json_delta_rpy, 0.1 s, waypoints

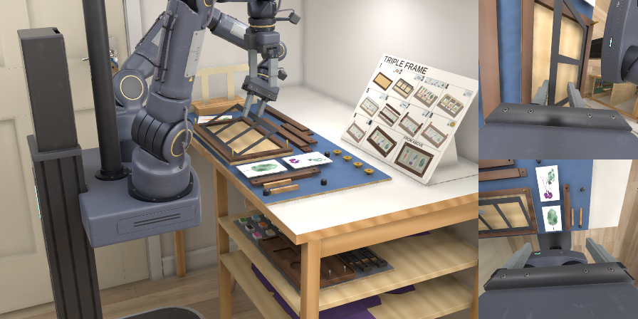R 369 -81 288, 0 0 -100, 0 -100 0, 110. L 461 216 86, -49 -25 -84, -87 0 50, 36. Camera -257 -1450 653, 35 86 -37, 92 -38 -3

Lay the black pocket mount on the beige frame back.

{"right": {"position": {"x": -0.3, "y": 0.4, "z": 0.0}}, "left": {"position": {"x": 9.7, "y": -1.1, "z": -22.5}, "rotation": {"roll": 0.0, "pitch": -0.1, "yaw": 0.1}}}
